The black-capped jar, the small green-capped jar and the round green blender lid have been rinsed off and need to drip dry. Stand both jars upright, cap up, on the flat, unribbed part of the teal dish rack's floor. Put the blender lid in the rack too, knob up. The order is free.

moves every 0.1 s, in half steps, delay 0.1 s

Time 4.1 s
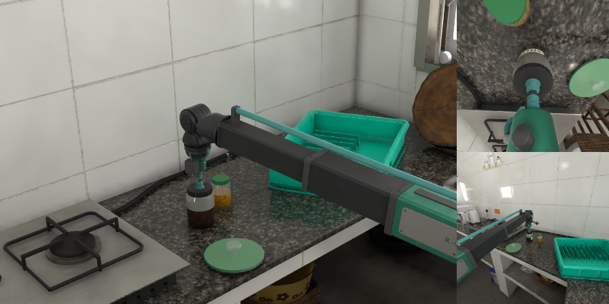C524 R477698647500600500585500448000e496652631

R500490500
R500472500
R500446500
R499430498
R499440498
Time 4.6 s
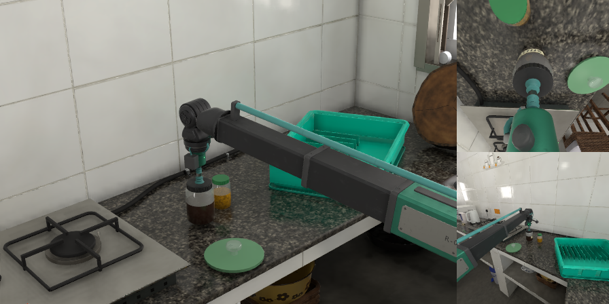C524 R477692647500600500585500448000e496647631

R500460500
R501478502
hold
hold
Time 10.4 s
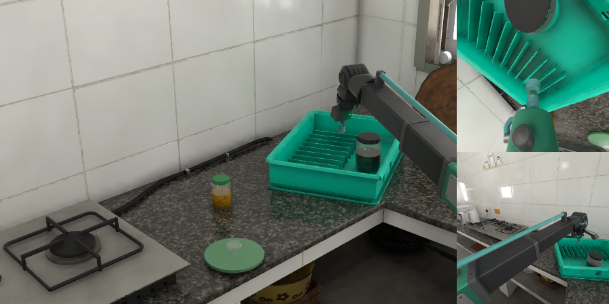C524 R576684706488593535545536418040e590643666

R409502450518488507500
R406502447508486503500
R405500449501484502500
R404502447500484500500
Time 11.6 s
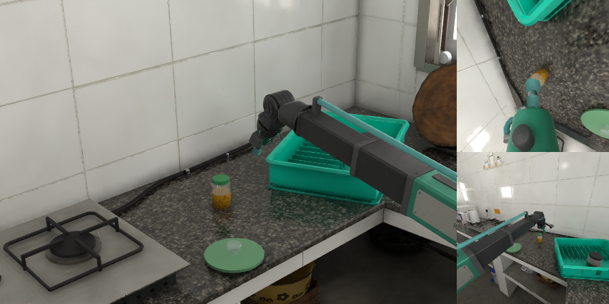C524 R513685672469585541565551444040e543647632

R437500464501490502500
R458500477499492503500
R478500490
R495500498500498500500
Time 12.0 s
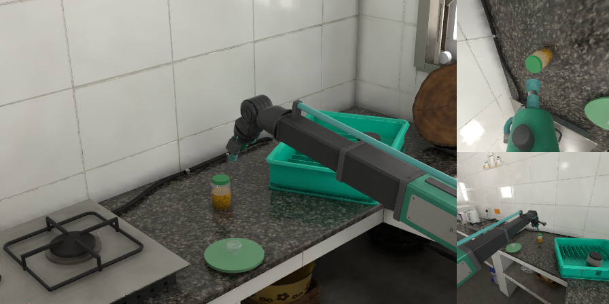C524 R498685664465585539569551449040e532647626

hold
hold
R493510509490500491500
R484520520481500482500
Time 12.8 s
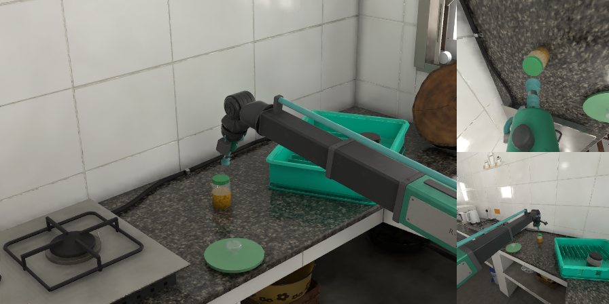C524 R494690668479595524576531443040e521648638

R485538517475500478500
R489538511475500478500
R495532504482500484500
R498528501490500491500
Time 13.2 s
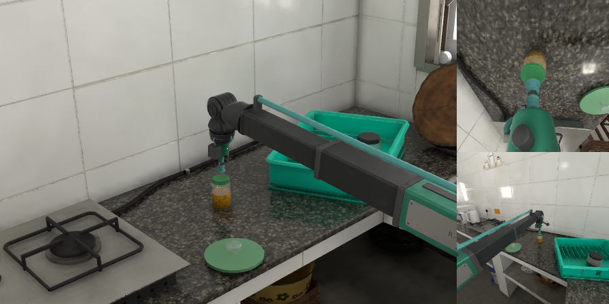C524 R491698671496600505579506439000e510652651

R500524500
R500520500499500498500
R500510500
hold
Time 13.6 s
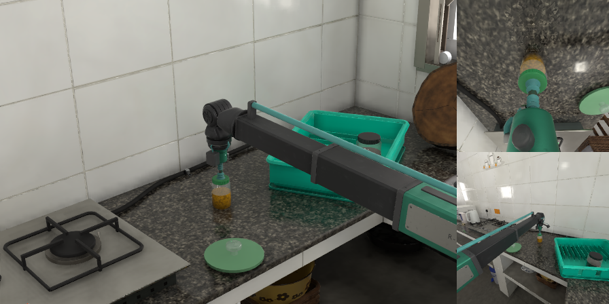C524 R490703672500600500579500439000e507657653

hold
R500490500
R500470500
R500446500
R500434500
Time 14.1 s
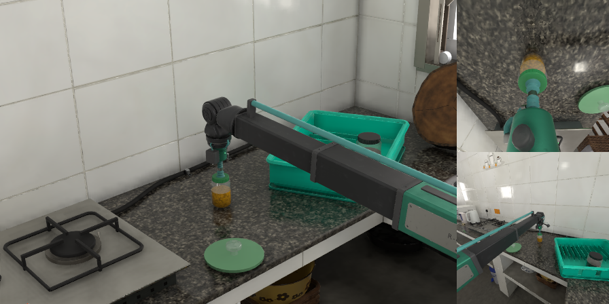C524 R490701672500600500579500439000e507654653

R500444500
R500460500
R500480500
hold
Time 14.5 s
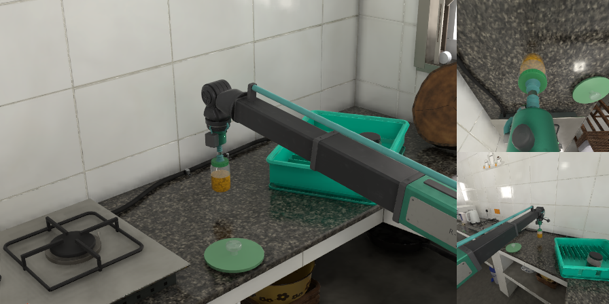C524 R491689672500600500579500439000e507644653

R500498500
hold
R503496501
R514486503500502500500
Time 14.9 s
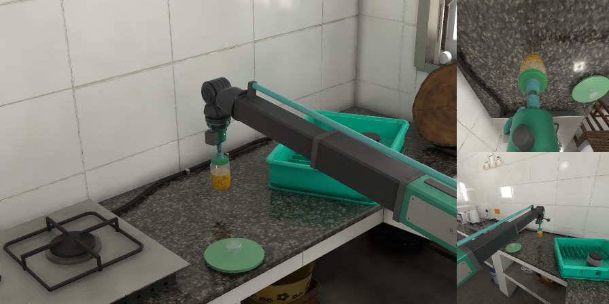C524 R491688672500600500579500439000e507643653

R531474506500506500500
R555460511500508500500
R572454517500510500500
R585458521500510500500
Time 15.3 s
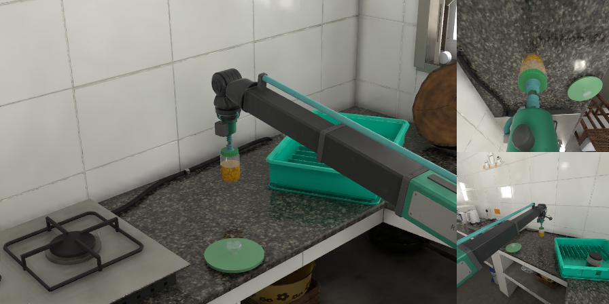C524 R499682674500600500576500435000e514638654

R594462523500512500500
R599472523500512500500
R599480523500512500500
R602488524500512500500
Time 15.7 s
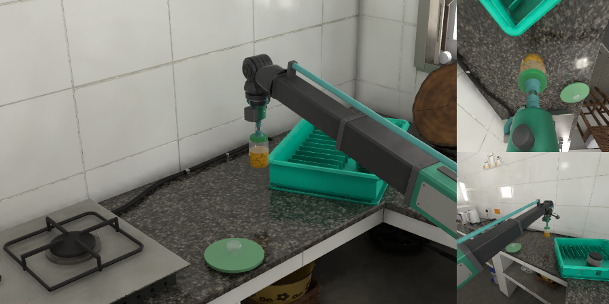C524 R521674679500600500570500429000e532632658

R602494524500510500500
R602498524499510498500
R603498523499512498500
R602500524500512500500
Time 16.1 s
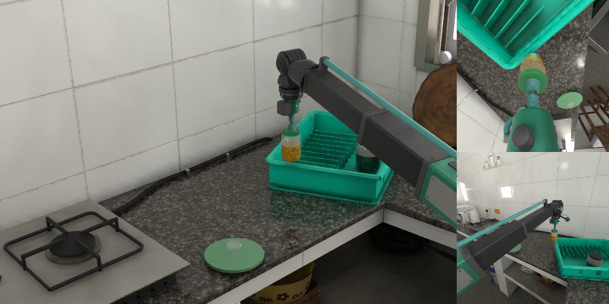C524 R543673684500600500564500423000e553630662

R602500524500512500500
R602500526502512499500
R602502524502510499500
R601510522500510500500
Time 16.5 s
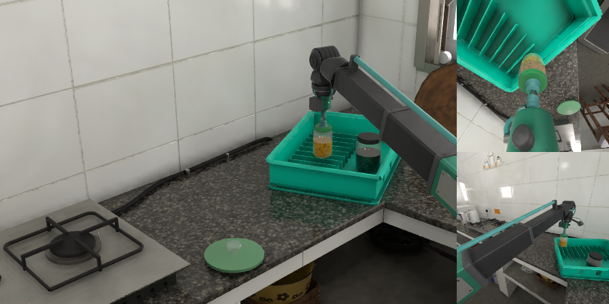C524 R566673689500600500556500417000e573630666

R594524523500512500500
R583548521500512500500
R565568516499512498500
R546580511499510498500
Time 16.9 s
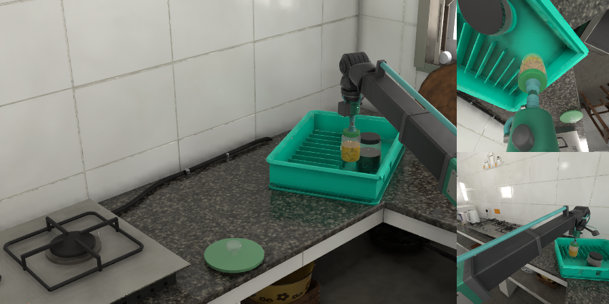C524 R586681694500600500549500413000e592636670

R525580507500508500500
R512562502500506500500
R502540499
R500530500
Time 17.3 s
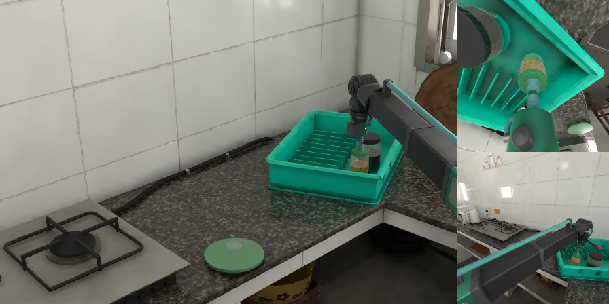C524 R591697695500600499544499410000e598650671

R500522500
R500510500
R500504500500500500530
hold
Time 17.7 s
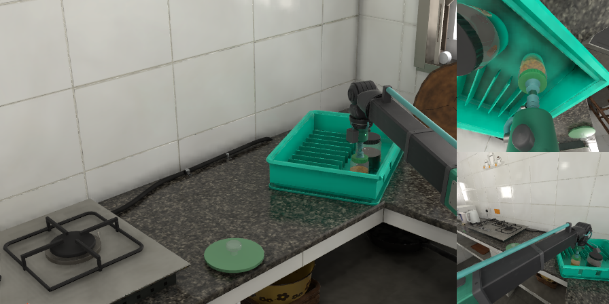C524 R591700695500600500544500410000e598654671

R498502501500500500500
hold
hold
hold
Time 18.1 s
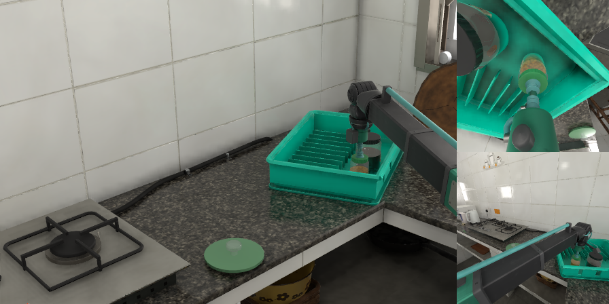C524 R591701695500600500544500410040e598655671

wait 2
R499484498503500501500
R495466493505498502500
R478460474513496505500
R461462454521494508500
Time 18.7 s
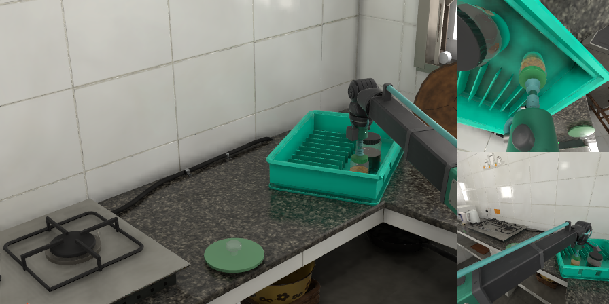C524 R591697694499600502545502411040e598652670

R447474431528492510500
R437486423531490511500
R433492418531488513500
R433498420531490513500
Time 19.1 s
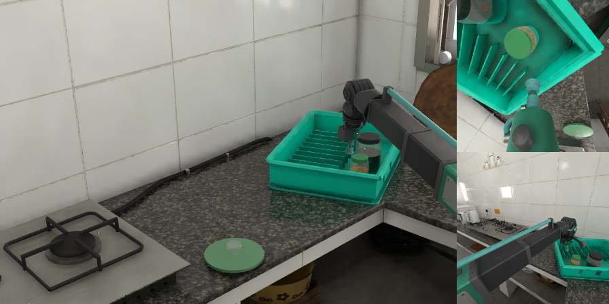C524 R579691681492597521549522416040e592648647

R431502419531490513500
R433504420526488511500
R433506418517484508500
R430506417506482504500
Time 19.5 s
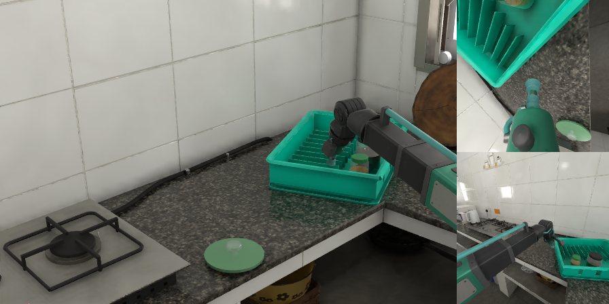C524 R564691663481589541553544428040e585652621

R431504419500482500500
R433504420499482498500
R433506418500482500500
R433506418498480501500
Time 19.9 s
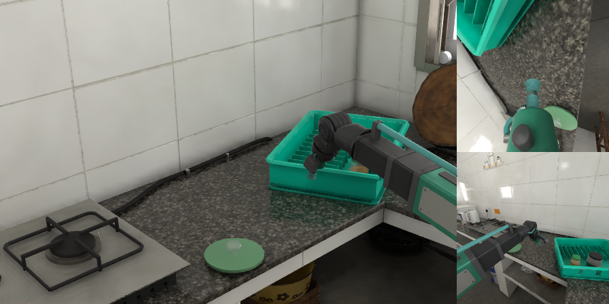C524 R549692645475588540562547437040e575653605

R433504418498480501500
R433504420500482500500
R431506419500482500500
R431506419498482501500
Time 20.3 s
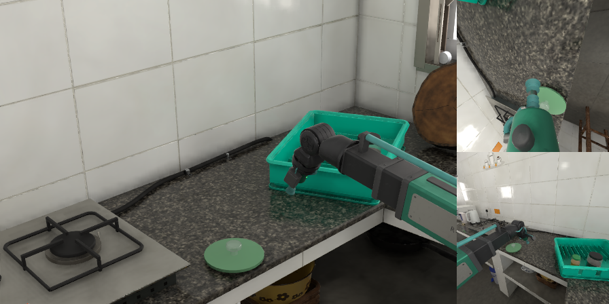C524 R534694627469588536570547446040e565655591

R433504418498482501500
R433504420500482500500
R436506425500482500500
R442506431498484501500
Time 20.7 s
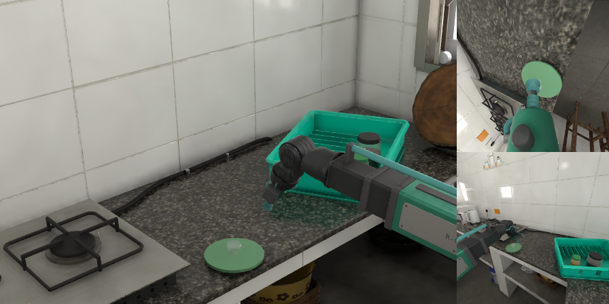C524 R518695609465588532577547456040e554655577

R454504443498488501500
R470502465500492500500
R487500484
R496500495498498501500
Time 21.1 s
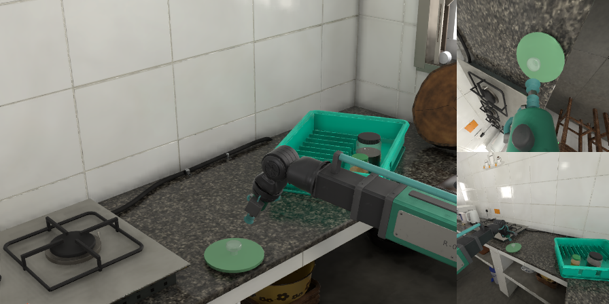C524 R508696597462588528581546464040e547656569

R500500500
hold
hold
hold
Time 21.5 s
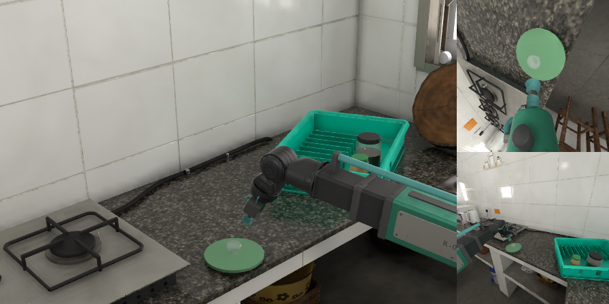C524 R508696596461588527581546464040e547656569

R492510506494500492500
R481522512488500481500
R475528517483500475500
R475532517482500473500
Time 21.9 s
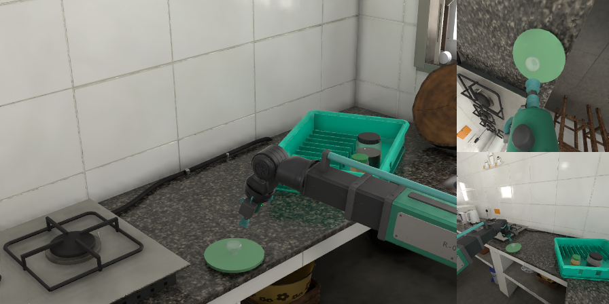C524 R505699598470593521585536461040e542657572

R477534516482500473500
R480534515482500473460
R485538511480500474500
R490538507484500477500
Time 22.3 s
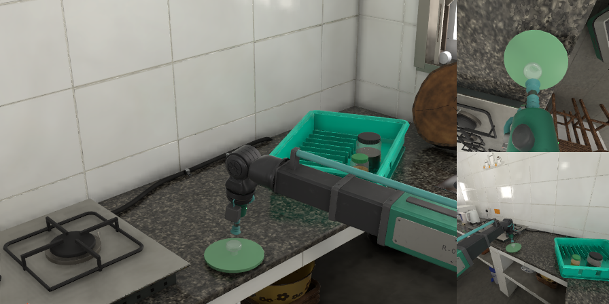C524 R500707601490599507590512458040e527660582

R495532504489500483500
R498526501494500492500
R500522500
R500518500
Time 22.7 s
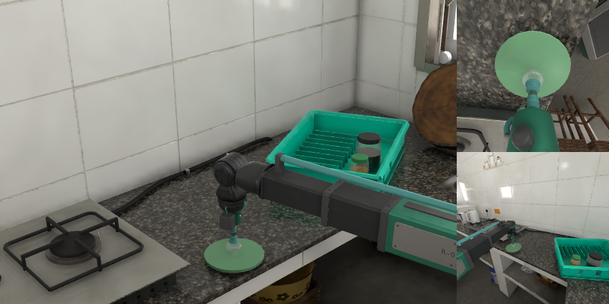C524 R499713602500600500591500457000e520665588

R500512500
hold
hold
R500490500
R500470500
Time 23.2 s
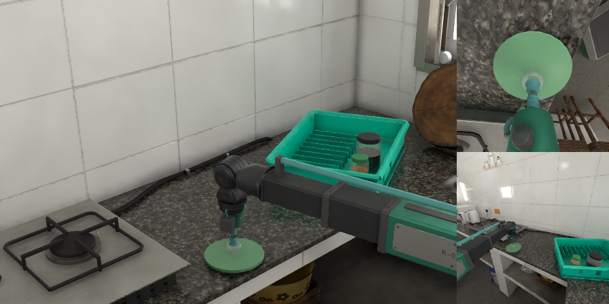C524 R499715602500600500591500457000e520667588

R500446500
R500434500
R500444500
R500462500
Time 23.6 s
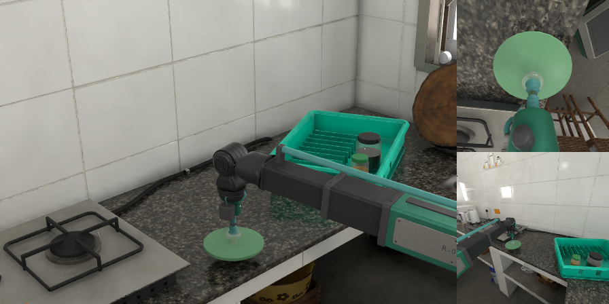C524 R499704602500600500591500457000e520658588

R500482500
R500494500
hold
hold
R510496518500502500500
